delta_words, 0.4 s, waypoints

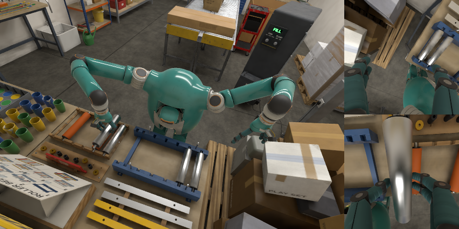R -265 754 540, -1 100 0, -95 -1 31, 40, tips 0 -30 145, 12 27 147, -12 27 147. L 434 593 421, 0 100 0, -99 0 -15, 126, tips 0 75 145, 12 -74 147, -12 -74 147. Base. Camera 930, 9 73 67, 99 -12 0

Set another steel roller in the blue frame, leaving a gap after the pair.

R right 135 up 1 near 55 tipaway 0 close 14t500532487i500474491m500474491 L right 0 tipaway 0 B500500500
